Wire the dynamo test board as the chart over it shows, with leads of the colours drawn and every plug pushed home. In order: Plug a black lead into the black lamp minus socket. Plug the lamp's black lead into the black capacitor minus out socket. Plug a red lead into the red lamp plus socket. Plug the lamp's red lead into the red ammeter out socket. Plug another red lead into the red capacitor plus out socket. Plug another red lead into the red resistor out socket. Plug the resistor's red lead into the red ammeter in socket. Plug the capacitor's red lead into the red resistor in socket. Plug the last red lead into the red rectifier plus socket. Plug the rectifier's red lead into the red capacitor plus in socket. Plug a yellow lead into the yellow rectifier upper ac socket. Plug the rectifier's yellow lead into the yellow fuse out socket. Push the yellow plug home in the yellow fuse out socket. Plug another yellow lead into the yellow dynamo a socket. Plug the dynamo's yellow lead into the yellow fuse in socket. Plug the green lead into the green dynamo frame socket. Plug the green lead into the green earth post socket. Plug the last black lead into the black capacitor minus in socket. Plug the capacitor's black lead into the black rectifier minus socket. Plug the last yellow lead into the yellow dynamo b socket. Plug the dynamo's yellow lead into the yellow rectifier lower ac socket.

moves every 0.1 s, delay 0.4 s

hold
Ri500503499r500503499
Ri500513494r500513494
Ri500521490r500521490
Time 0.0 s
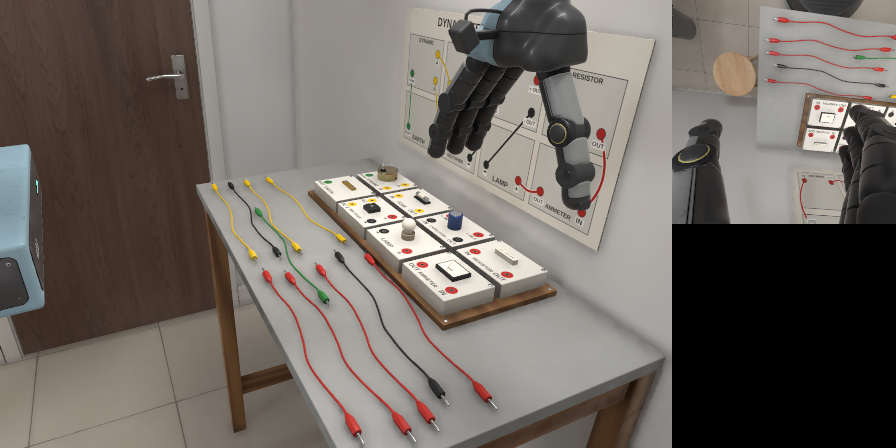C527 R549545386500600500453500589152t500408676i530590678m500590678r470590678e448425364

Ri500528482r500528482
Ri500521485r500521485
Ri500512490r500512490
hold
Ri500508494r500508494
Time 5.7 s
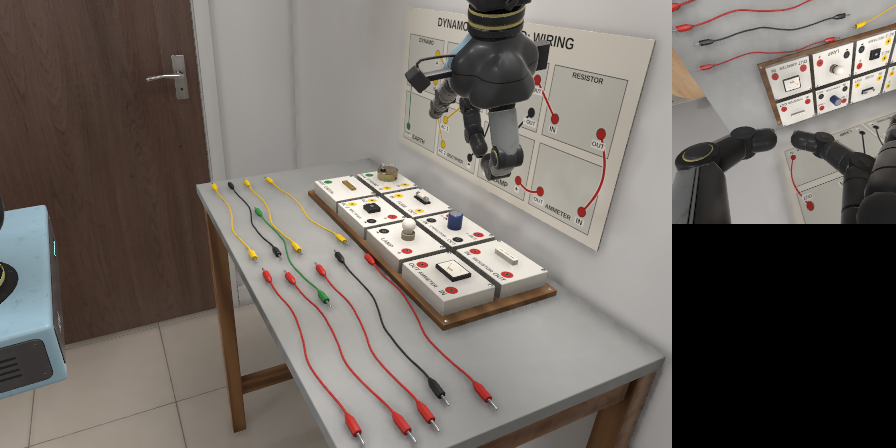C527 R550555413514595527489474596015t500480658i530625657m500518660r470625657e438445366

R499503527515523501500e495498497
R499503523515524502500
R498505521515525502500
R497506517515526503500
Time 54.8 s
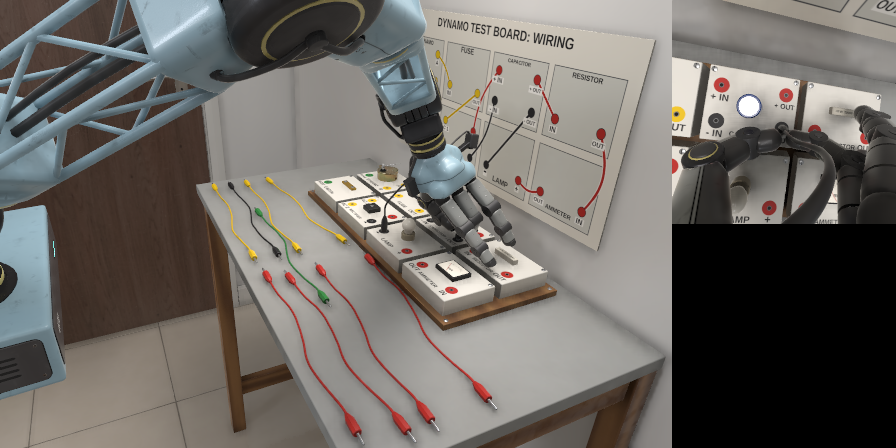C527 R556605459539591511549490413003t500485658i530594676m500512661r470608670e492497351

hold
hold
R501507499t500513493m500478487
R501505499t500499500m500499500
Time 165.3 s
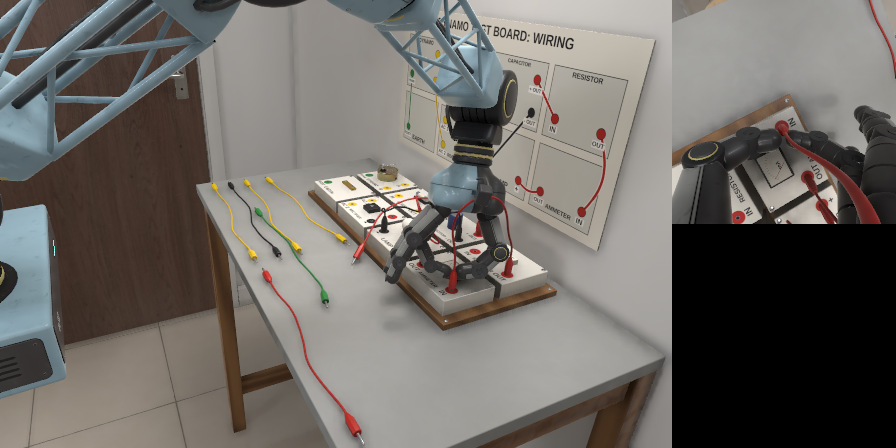C527 R547606420488594469401490510003t500485658i530595676m500512661r470595676e487486365

R499511500
R499511499
R499509499
R499510499
hold
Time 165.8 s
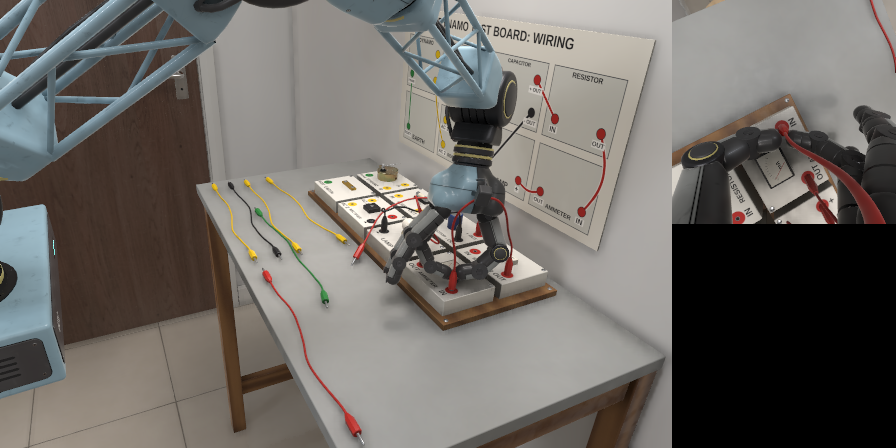C527 R547607420488594469401490510003t500485658i530594676m500512661r470595676e487487365

R499511500
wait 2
R499508499t500521486i500503499m500466473r500502499
R499505499t500511493i500513494m500480486r500514492
R499503499t500498499i500522488m500499497r500524486
R499502500t500494500i500521487m500507499r500519488
Rt500493501i500516489m500508500r500516489
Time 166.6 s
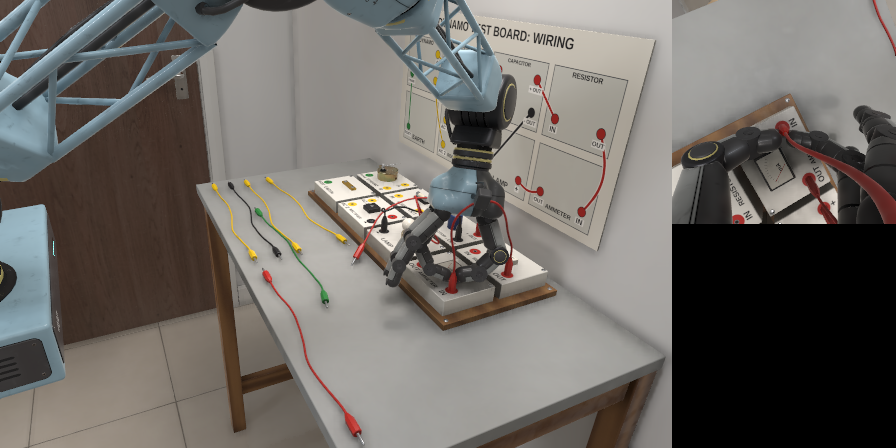C527 R547607420488594469401490510004t500485657i530594676m500512661r470595676e488487365

Ri500512490m500509501r500506495
Rt500497501m500504501r500506495
Rm500501500r500505496
R500499501m500499500r500505496
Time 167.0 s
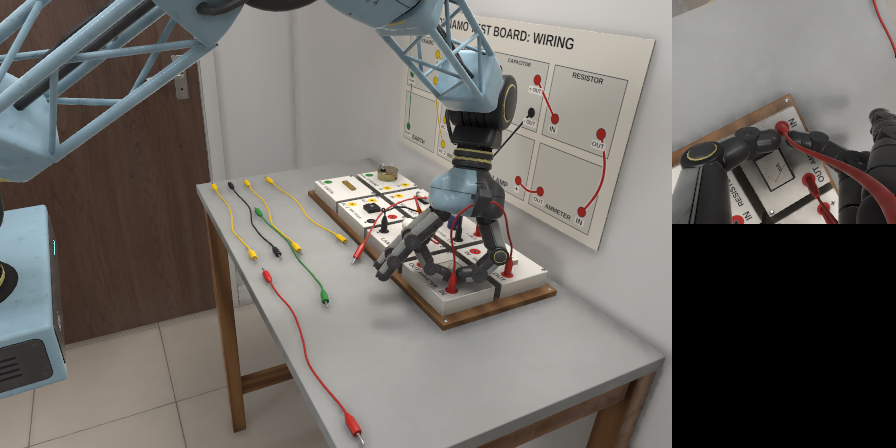C527 R546608420487594469401490510005t500484657i530613666m500512659r470616665e488487365

R501492509
R502484517r500503497
R502474520
R502465517r500503497e494492507
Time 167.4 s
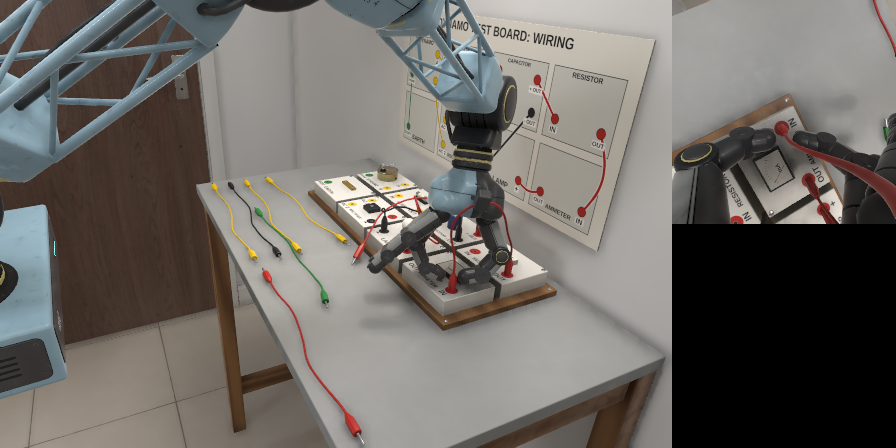C527 R546608420487594469401490510018t500478658i530624657m500520660r470620661e488487365

R502454514
R500450513501501500500r500504496
R495456512503504499500
R489470511507508499500
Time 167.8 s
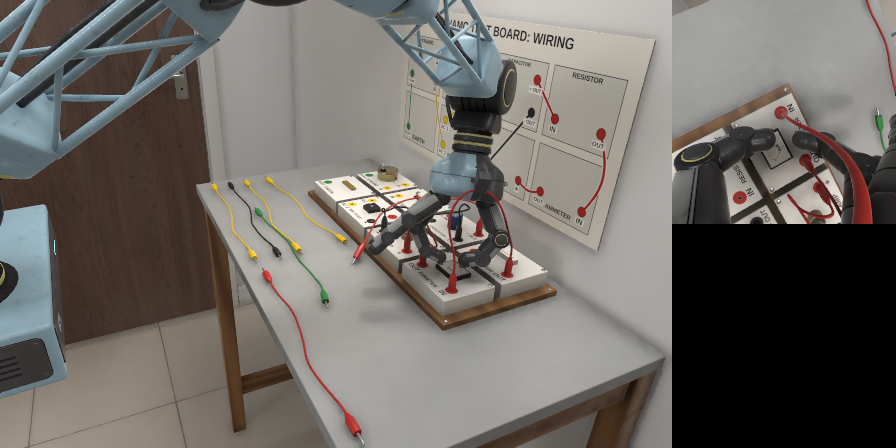C527 R547603425487594469401490510018t500478658i530625657m500519660r470622659e487486368

R480484517513514497500r500503497
R471494524517520495500
R464499528520523493500r500503497
R462502530521525491500
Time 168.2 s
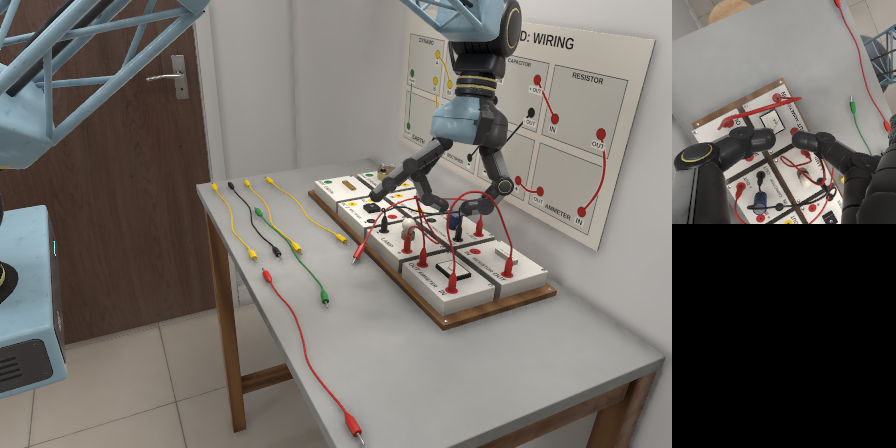C527 R546581432487595471401490512017t500478658i530625657m500519660r470622660e481479370

R462505529520524490500e467474473
R464509528519522489500r500503497e473482473
R470517524516519489500e478485485
R475527520512515491500
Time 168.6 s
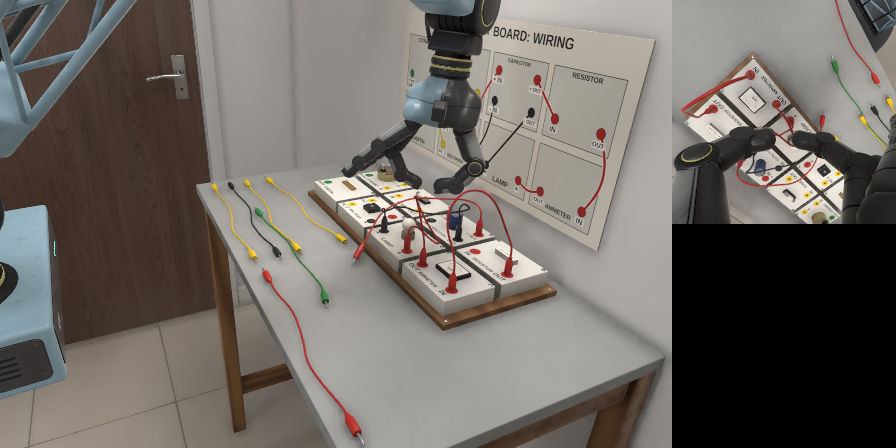C527 R535577442491600497407492535017t500478658i530625657m500519660r470621660e471468361

R479533518510512492500r500503497
R484540512508509494500e495494526
R489548506505505496500r500503497e514508521
R496549502r500503497e522515518
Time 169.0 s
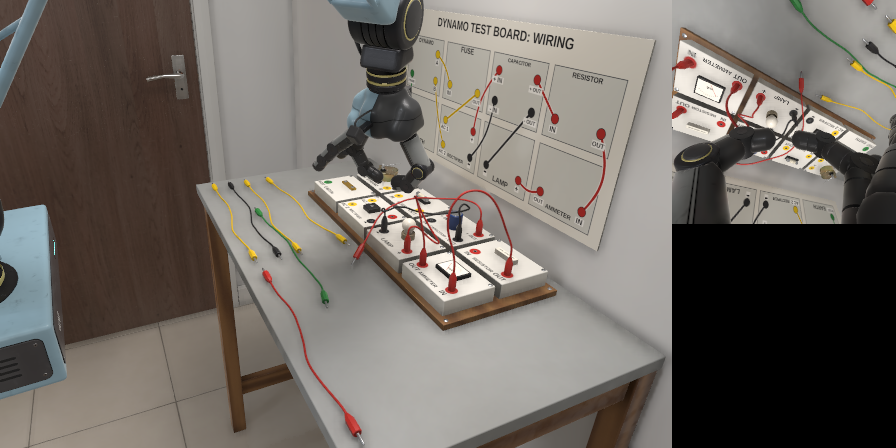C527 R522580453508598520420494560017t500478658i530625657m500519660r470620661e458458354

R499538501r500506494e517512518
R497522500e509506514
R498509499r500507494e503502507
R500503499e501501502
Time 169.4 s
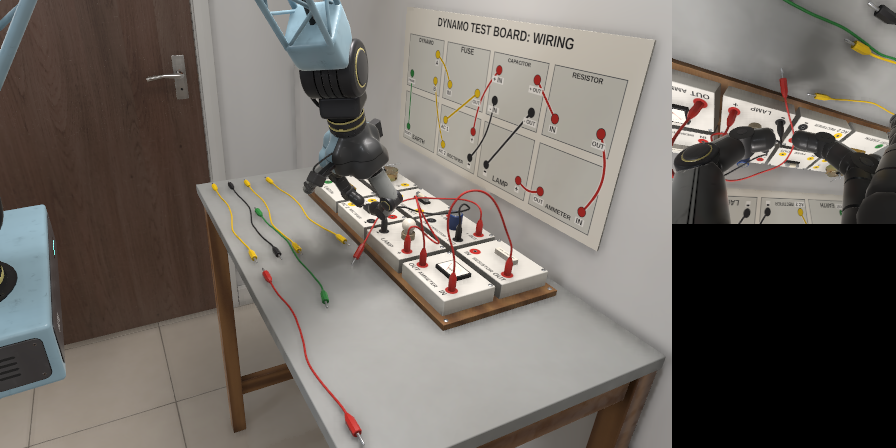C527 R514598460522593530431493572017t500478658i530625657m500519660r470619662e457456364

R500500500500501500500r500503497
R500500500r500504497
Rr500503497
R498503498
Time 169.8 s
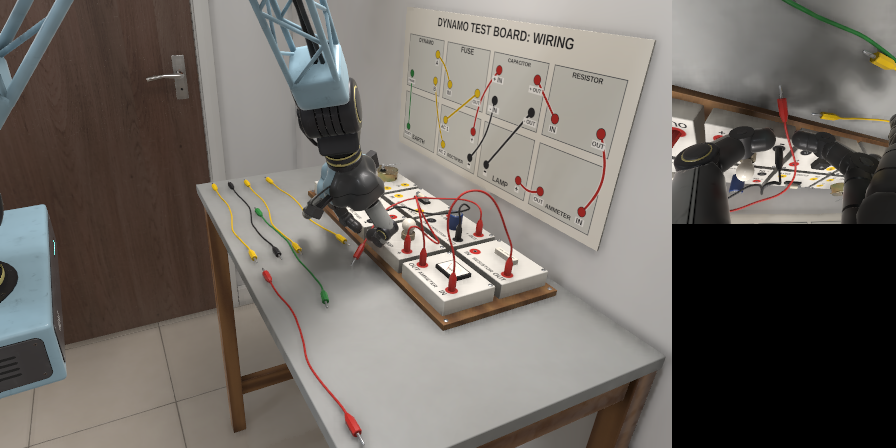C527 R514609460523592531431493572017t500478658i530625657m500519660r470619662e462460369

R493508495
R490511494
R492511495
R496510497r500504496
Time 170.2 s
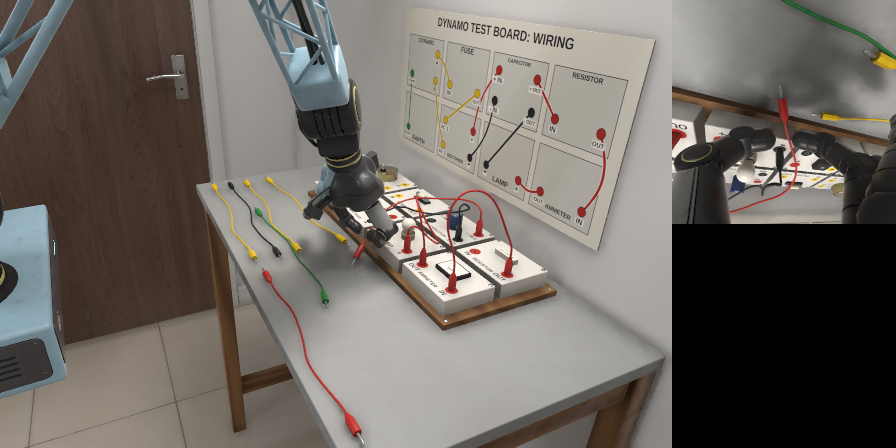C527 R514609460523592531432493573017t500478658i530625657m500519660r470622660e462459370

R498510499
R499508500
hold
hold
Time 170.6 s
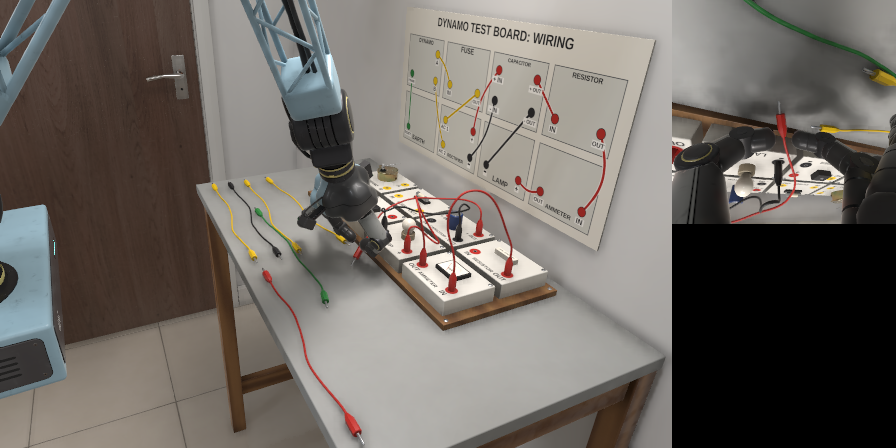C527 R511613458523592531432493573017t500478658i530625657m500519660r470622659e461458373

hold
Rt500504500m500496500r500502498
R501499500t500505500m500495500
Rt500505500m500495500
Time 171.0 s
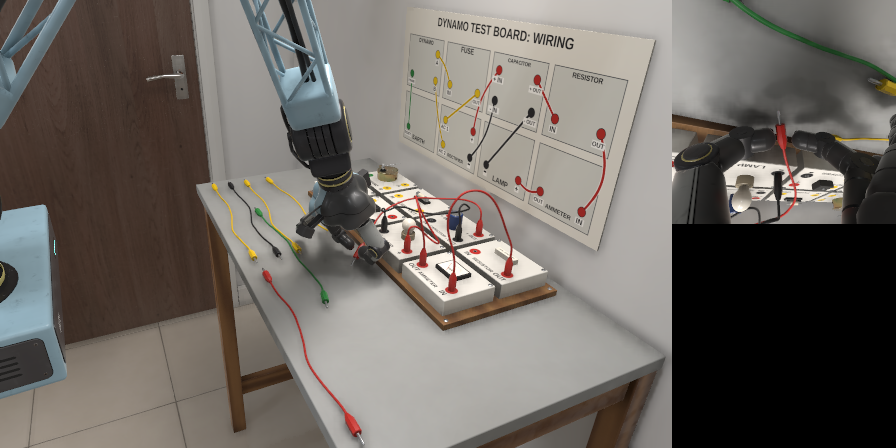C527 R510616458523592531432493573017t500478658i530625657m500519660r470622659e461459377

Rt500504500m500495500r500503497
Rt500504500m500495500
Rt500504500m500495500
Rt500499500m500498500
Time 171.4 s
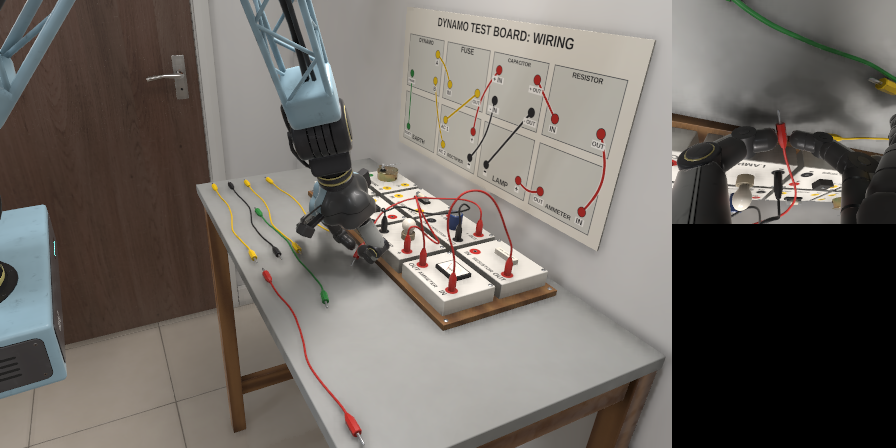C527 R511616458523592531432493573011t500481658i530625657m500516660r470621660e461459377

Rt500502497i500498502m500495496r500503498
Rt500505495i500495505m500489493r500499501
Rt500509494i500493506m500485490r500495504
Rt500509495i500492506r500492506
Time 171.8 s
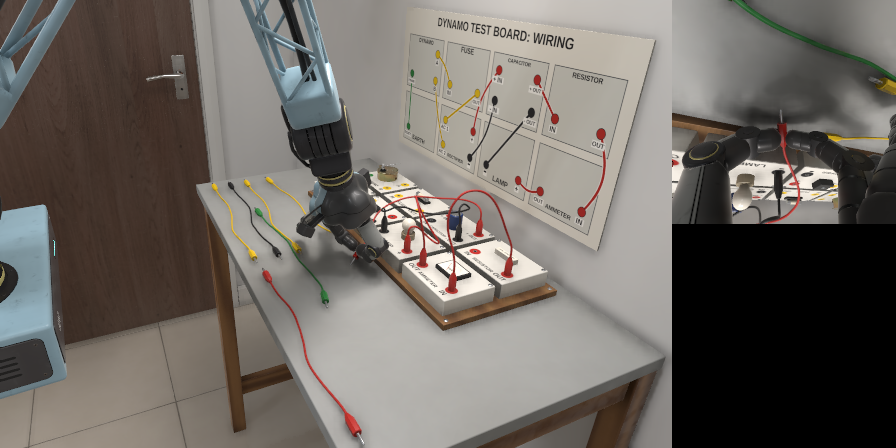C527 R511616458523592531432493573003t500485659i530625657m500511661r470621661e461459377

Rt500508497i500492506m500490495r500492506
Ri500492506m500490495r500492506
Ri500492505m500489495r500492505
Rt500508496i500492505m500488494r500492505
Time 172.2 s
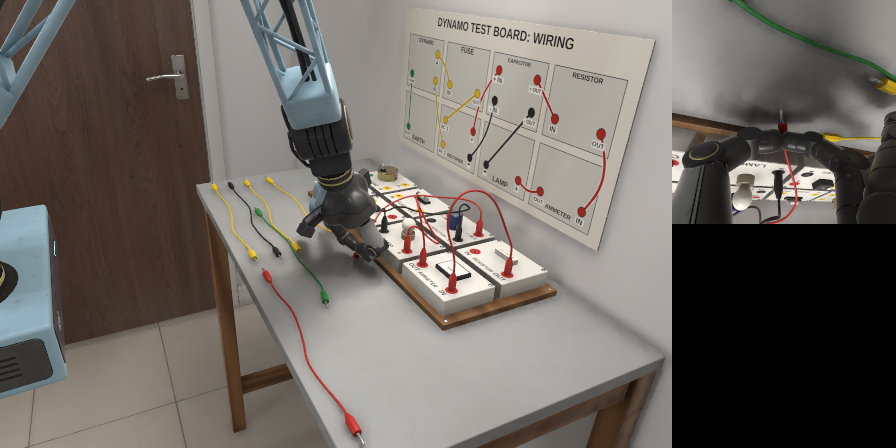C527 R511616458523592531432493573000t500487656i530620661m500505656r470619662e461459376

Ri500492505
Ri500492505r500493504
Rt500508496i500493504
Rt500504497i500502499m500494496r500501499
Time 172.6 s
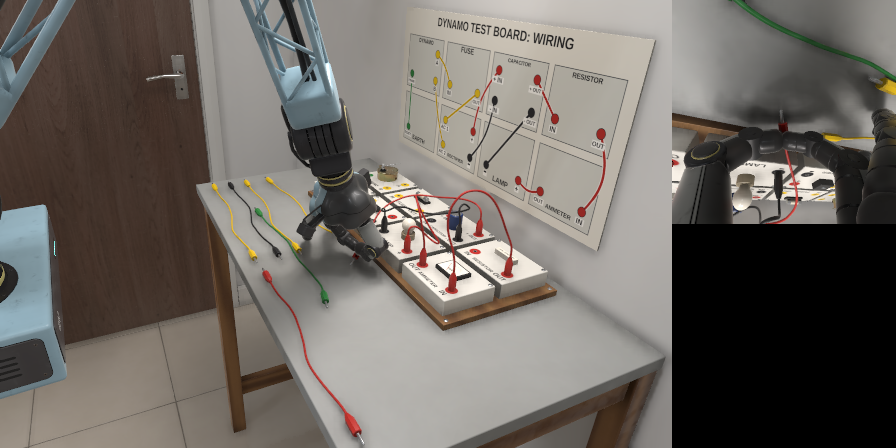C527 R511616458523592531432493573000t500488656i530610668m500506657r470609670e461459376

Rt500497500i500515490m500505500r500514491
Rt500491501i500519488m500513502r500520486
Rt500491502i500516489m500513503r500519486
Ri500511491
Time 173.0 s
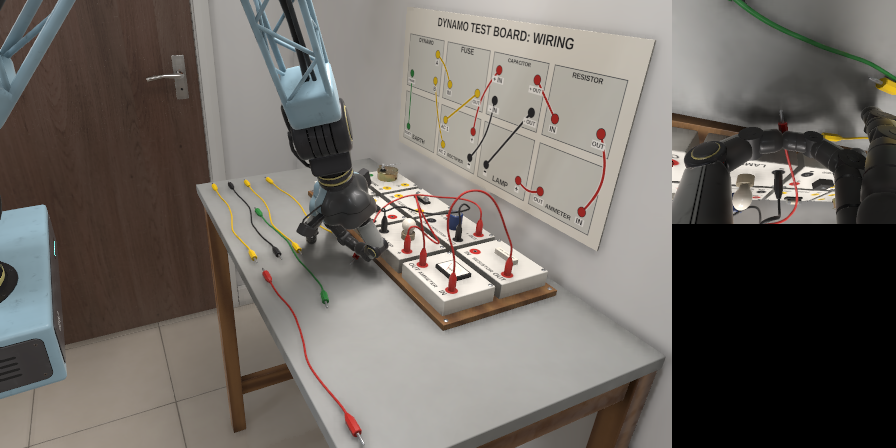C527 R511616458523592531432493573000t500488656i530602673m500506657r470602673e461459376

Rm500504501r500506495
Rt500499500
Ri500505496
Ri500505496
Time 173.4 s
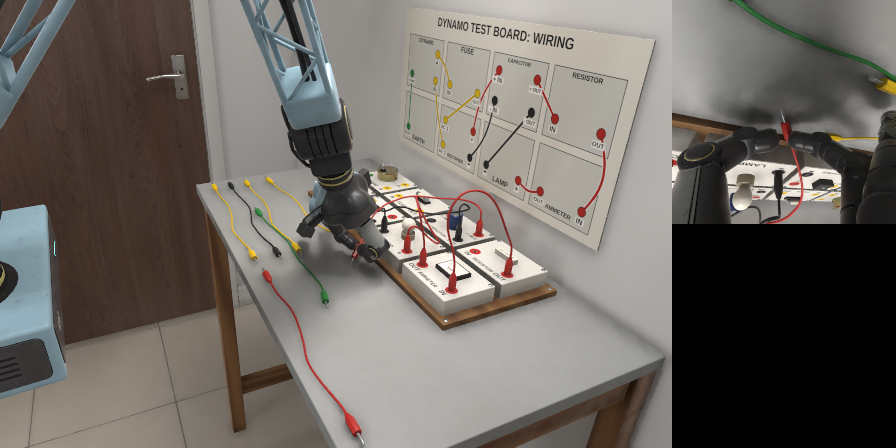C527 R511616458523592531432493573009t500482657i530619662m500515659r470619662e461459376

hold
Ri500501499
hold
R499500500499499500500
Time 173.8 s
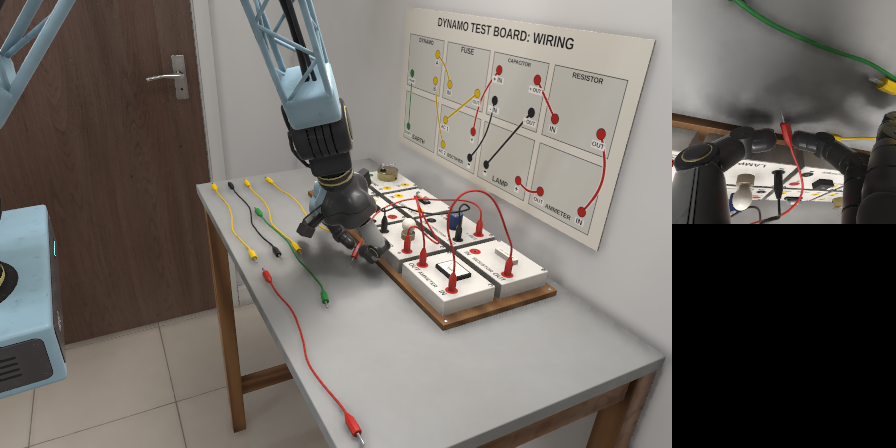C527 R511616458523592531432493573016t500479658i530622659m500519660r470625657e461459377

R498500502497494502500i500502498
R496501503495489504500e523519471
R497501502496490504500e520517476
R498502503
R500502502500499501500
hold
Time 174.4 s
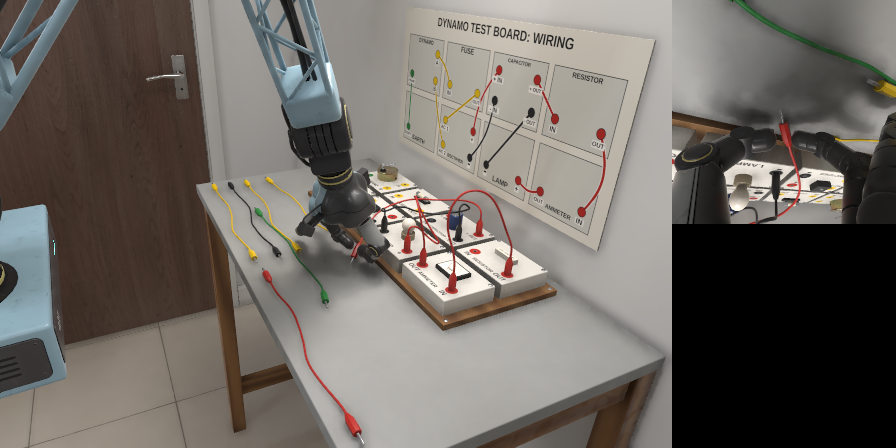C527 R510616458521593529429494570016t500479658i530623658m500519660r470625657e463461373

hold
hold
hold
R498497497500496500500
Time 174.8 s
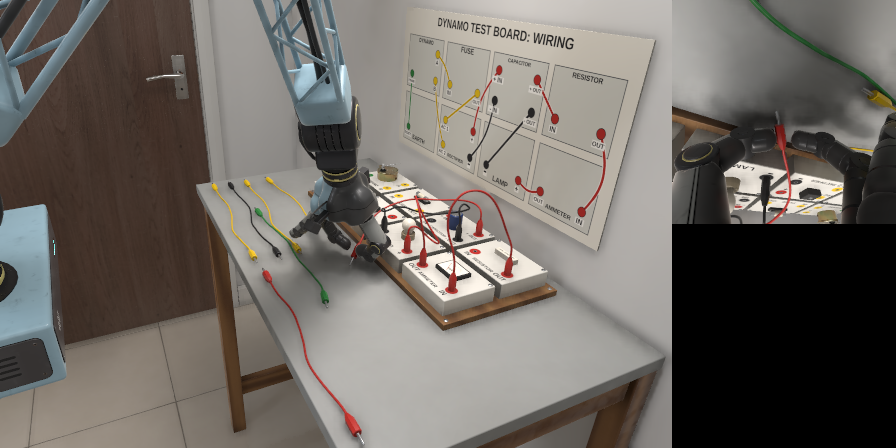C527 R509617459515595527423494564016t500479658i530623659m500519660r470625657e469466368

R496494495500492500500
R498495495
hold
hold
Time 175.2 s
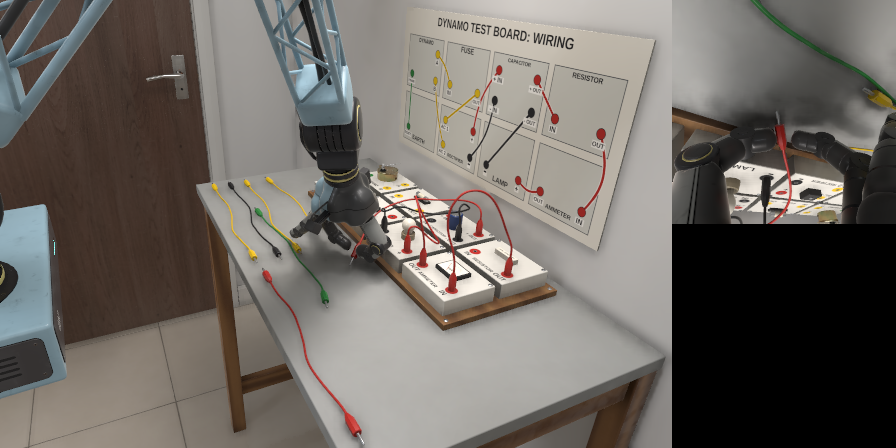C527 R509617459515595528423493564016t500479658i530623659m500519660r470625657e469466367

hold
Rt500502500i500502498m500498500
Rt500505500m500495500
hold
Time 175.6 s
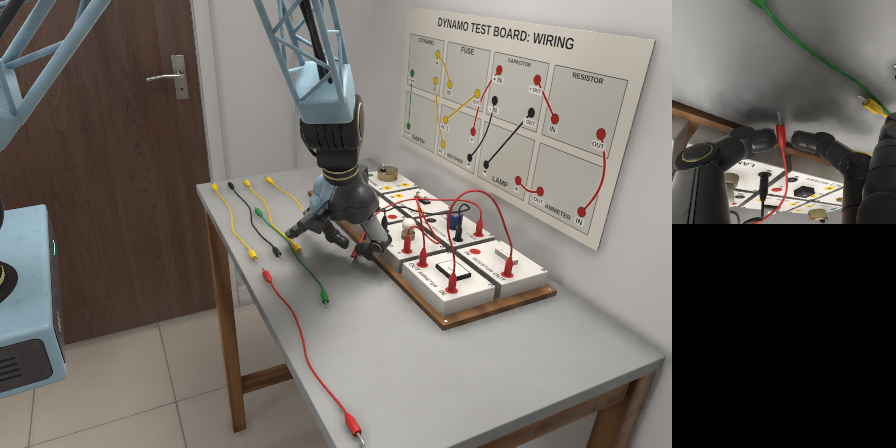C527 R508615457513595529419493558016t500479658i530623659m500519660r470625657e470467362

Rt500504500m500495500
Rt500504500m500495500
Rm500495500
Rt500504500m500495500
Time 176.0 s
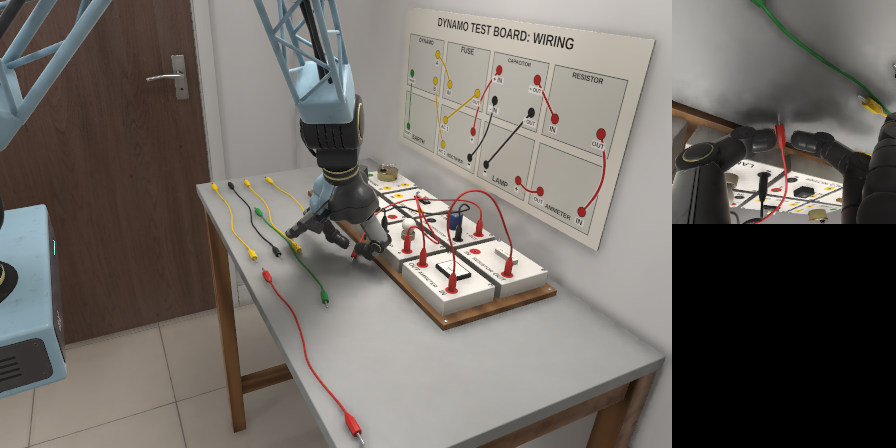C527 R508615457513595529419493558015t500480658i530623659m500518660r470625657e470467362

Rt500504500m500495500
Rt500504500
Rt500504500
Rt500501499i500501499m500496498r500498502
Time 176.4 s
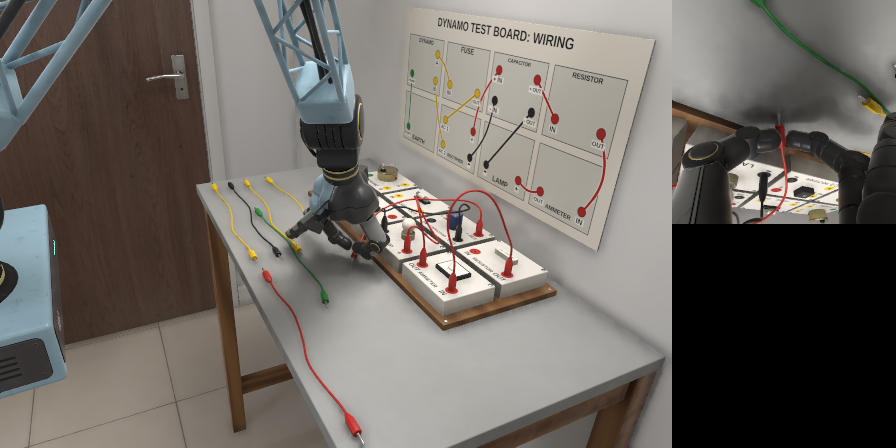C527 R508615457513595529419493558003t500485658i530622659m500511660r470625657e470467362

Rt500502499i500499501r500495504
Ri500497502r500494505
Ri500497502m500496498r500495504
Ri500497502r500493505
Ri500494504r500493505
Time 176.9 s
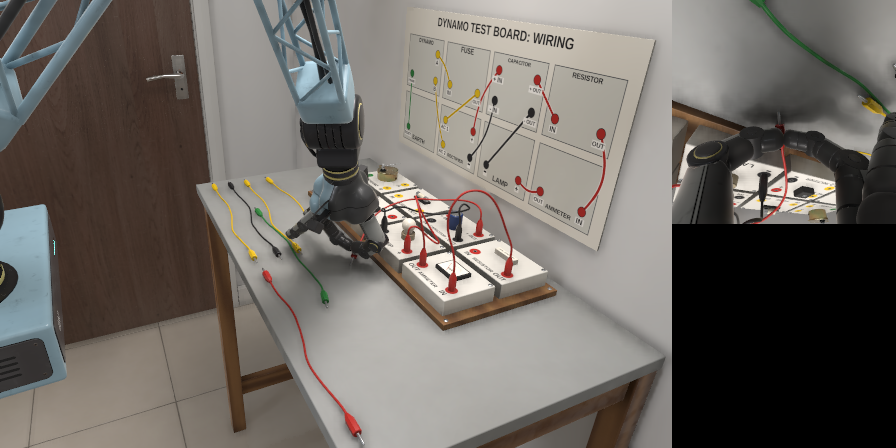C527 R508615457513595529419493558000t500488658i530622660m500508661r470624657e470467362

Ri500493505r500493505
hold
Rt500501498r500497502
Ri500498501m500497498
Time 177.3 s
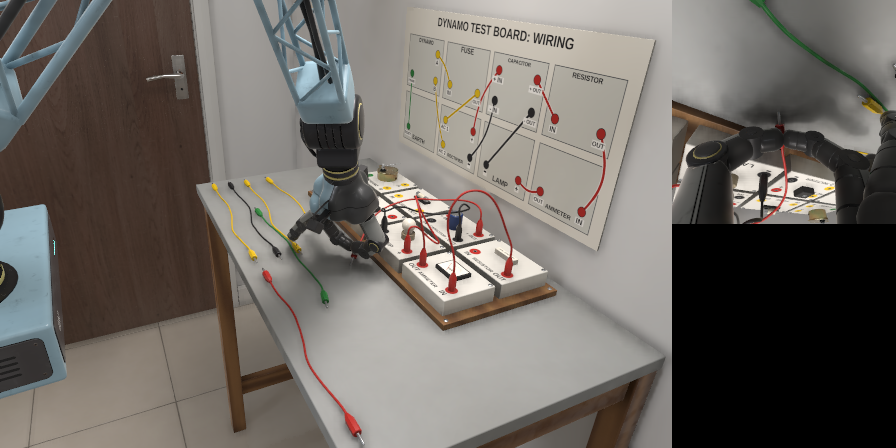C527 R508615457513595529419493558000t500488658i530618663m500508660r470617664e470467362

hold
Rt500501499
Rt500499499i500504498m500501499r500503498
Rt500494500i500509494m500508500r500510493
Rt500491500i500512491m500512500r500513490
Ri500510492r500511491
Ri500507494
hold
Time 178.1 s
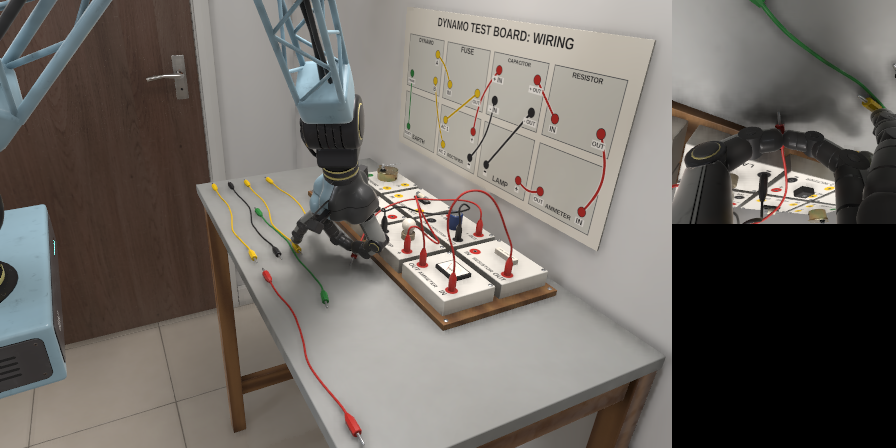C527 R508615457513595529419493558000t500487658i530611667m500507660r470611667e470467362

hold
Ri500502498
hold
hold
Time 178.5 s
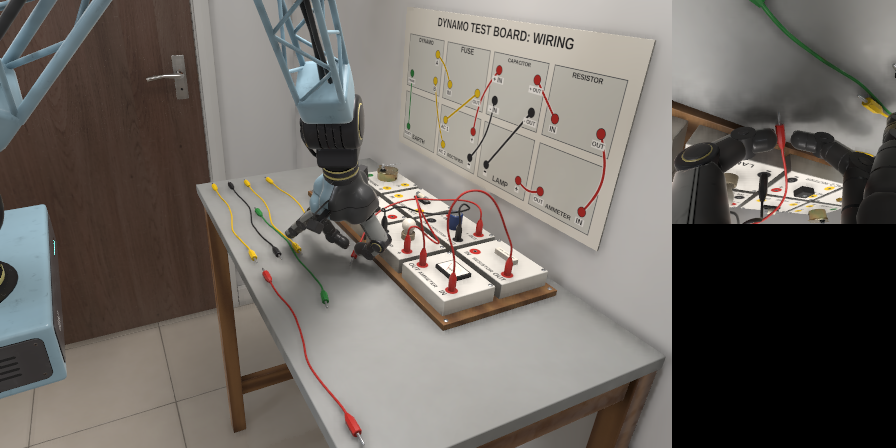C527 R508615457513595529419493558015t500479658i530624657m500519660r470624658e470467362

R501502501t500501500
R503505503499501501500
R503505503
R502504502
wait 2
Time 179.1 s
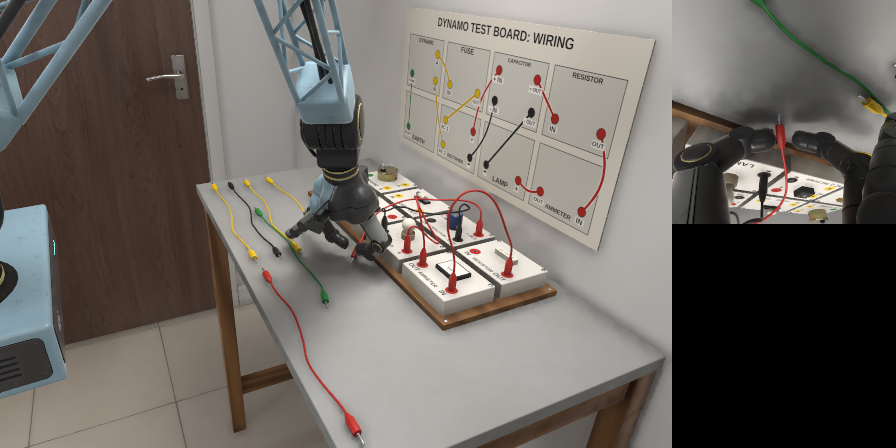C527 R508616458513595529419493558017t500478657i530623659m500519660r470624657e470467362

hold
Rt500501500i500502498m500498500
Rt500504500m500495500
hold
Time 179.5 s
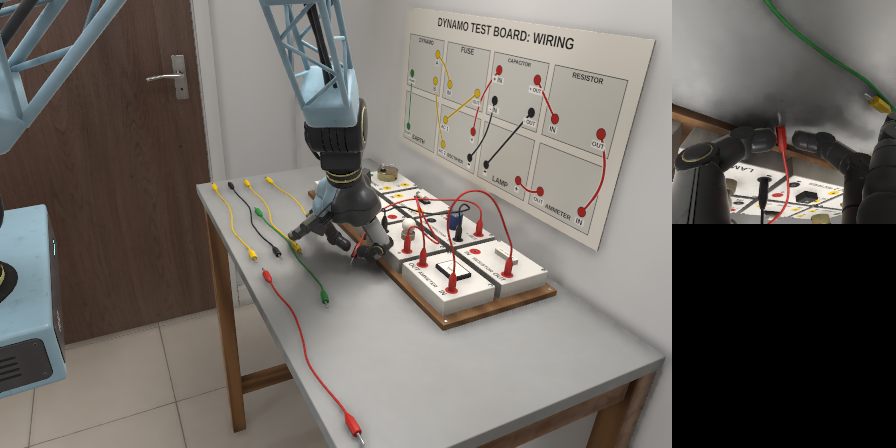C527 R509617459512595528420493559016t500479657i530623659m500519660r470624657e472469364

Rt500504500m500495500
Rt500503500m500495500
Rt500503500m500495500
Rt500503500m500495500
Rt500500499m500498498
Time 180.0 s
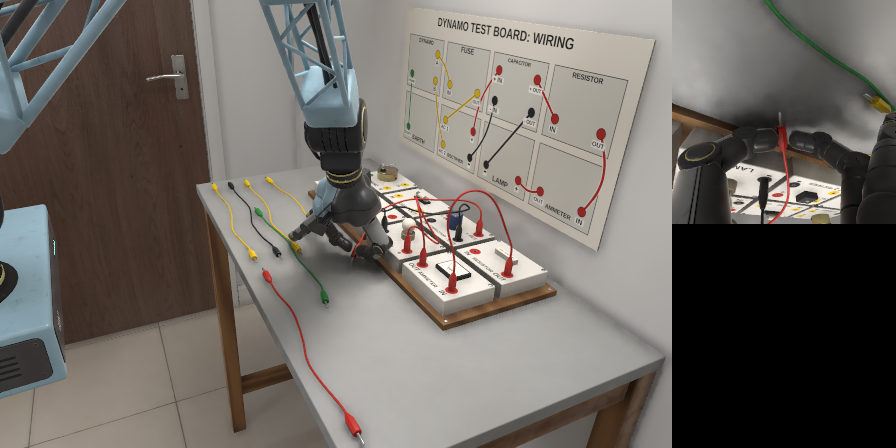C527 R509617459512595528420493559009t500482657i530622660m500515660r470624657e472468364

Rt500504497i500499500m500492495r500495504
Rt500507495i500496503m500487491r500493506
Rt500509494i500493506m500486491r500493506
Rt500510494i500494505m500484491r500492506
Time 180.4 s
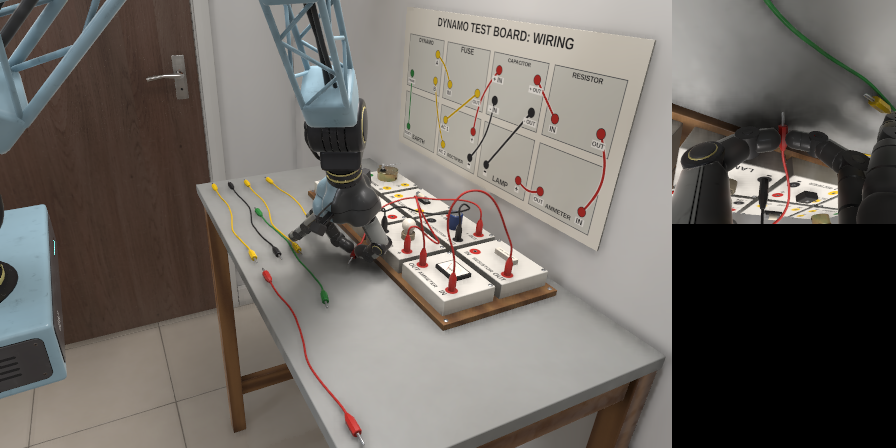C527 R509617459512595528420493559004t500484658i530622660m500512661r470624657e472468364

Ri500494504r500492506
Ri500494505r500492506
Ri500494504r500492505
Rt500511494m500485491r500492505
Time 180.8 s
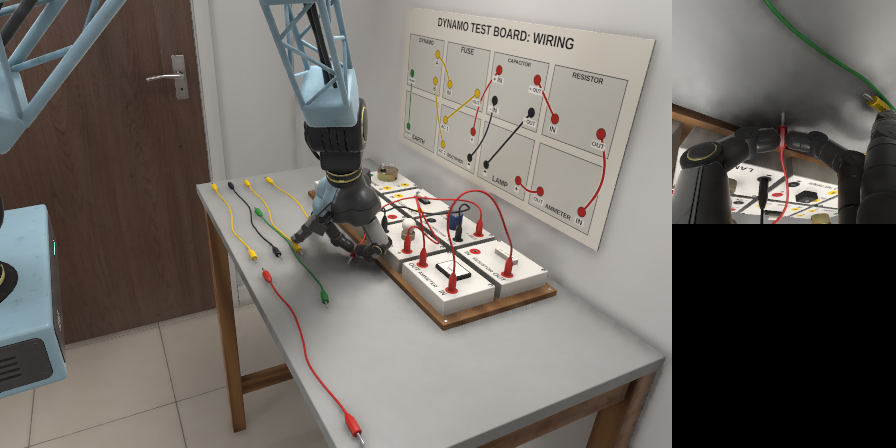C527 R509617459512595528420493559004t500484658i530616664m500511660r470619662e472468364

Rr500492505
Ri500492505r500492505
Rr500492504
hold
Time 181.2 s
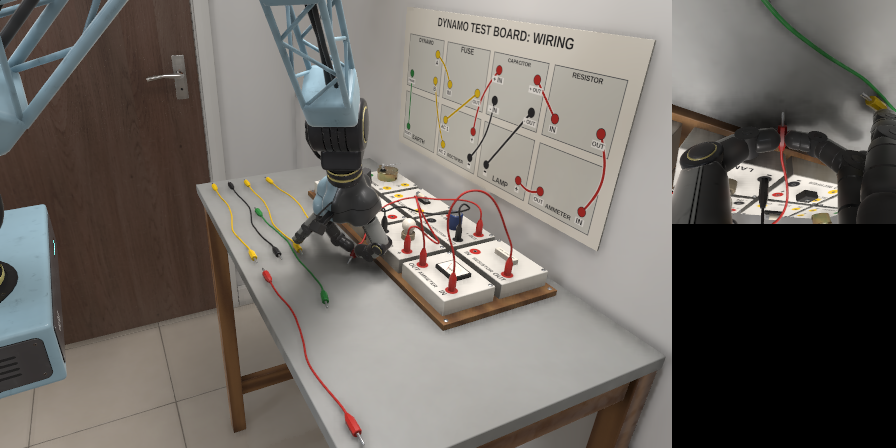C527 R509617459511595528420492559004t500484658i530613667m500511660r470609669e472469363

Ri500492505r500496502
Ri500492505r500496501
hold
hold
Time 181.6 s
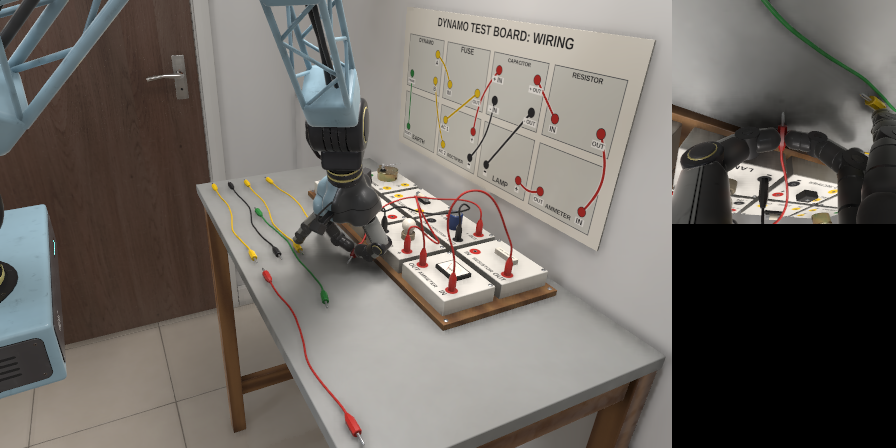C527 R509617459511595528420492559003t500484658i530611668m500511660r470599674e472469363

hold
hold
hold
hold
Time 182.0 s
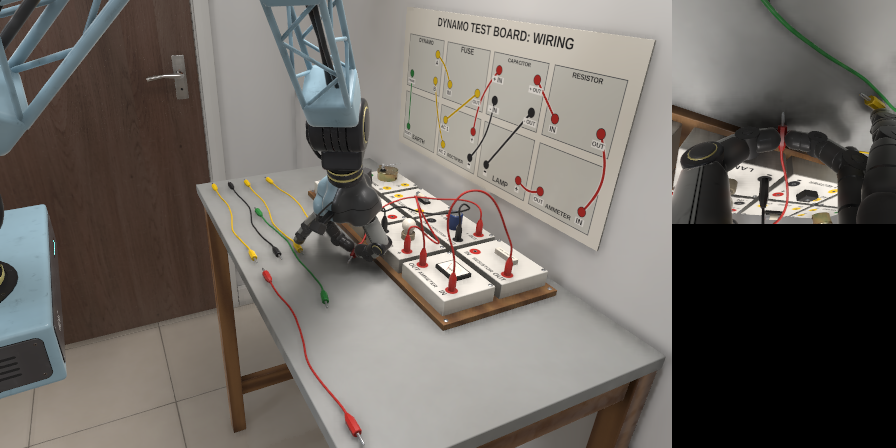C527 R509617459511595528420492560003t500484658i530610668m500511660r470594676e472469362

hold
hold
hold
hold
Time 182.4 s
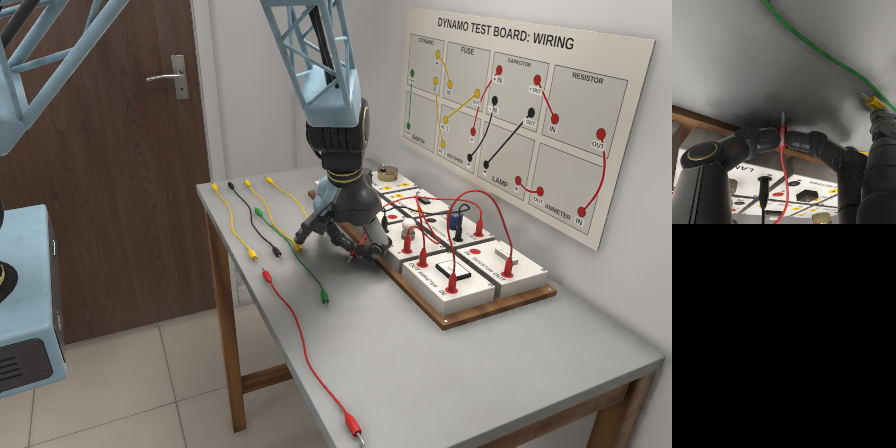C527 R509617459511595528420492560003t500484658i530610668m500511660r470594676e472469362

hold
R500500500
R500497500
R500486499
